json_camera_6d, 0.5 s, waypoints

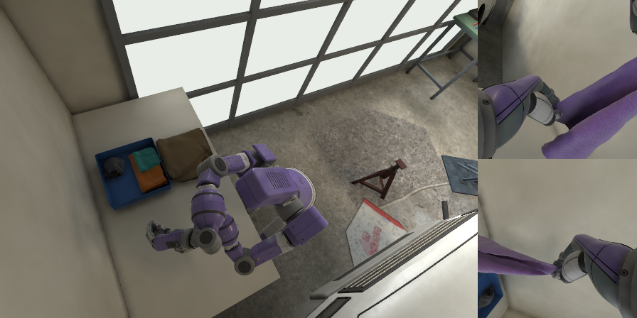R -294 240 939, -63 -42 66, -77 48 -43, 0, tips 13 43 124, 22 49 125, 4 49 126, -13 47 122. L -268 351 1113, -96 27 3, -24 -87 43, 0, tips 15 -45 122, 21 -58 124, 5 -55 124, -13 -54 122. Base. Camera 1469, 15 -46 -87
{"right": {"position": [-0.294, 0.240, 0.939], "rotation": [0.134, 0.773, 0.620, -0.766, 0.478, -0.430], "gripper": 0.000, "thumb": [0.013, 0.043, 0.124], "index": [0.022, 0.049, 0.125], "middle": [0.004, 0.049, 0.126], "ring": [-0.013, 0.047, 0.122]}, "left": {"position": [-0.268, 0.351, 1.113], "rotation": [-0.142, -0.402, -0.905, -0.236, -0.874, 0.425], "gripper": 0.000, "thumb": [0.015, -0.045, 0.122], "index": [0.021, -0.058, 0.124], "middle": [0.005, -0.055, 0.124], "ring": [-0.013, -0.054, 0.122]}, "base": [0.000, 0.000, 0.000]}

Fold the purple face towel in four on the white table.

{"right": {"position": [-0.300, 0.243, 0.952], "rotation": [0.191, 0.817, 0.545, -0.727, 0.491, -0.480], "gripper": 0.000, "thumb": [0.018, 0.068, 0.112], "index": [0.018, 0.032, 0.117], "middle": [0.005, 0.041, 0.121], "ring": [-0.013, 0.047, 0.121]}, "left": {"position": [-0.252, 0.372, 1.103], "rotation": [-0.212, -0.487, -0.847, -0.015, -0.865, 0.501], "gripper": 0.000, "thumb": [0.018, -0.062, 0.113], "index": [0.020, -0.045, 0.119], "middle": [0.005, -0.050, 0.122], "ring": [-0.013, -0.054, 0.122]}, "base": [0.000, 0.000, 0.000]}
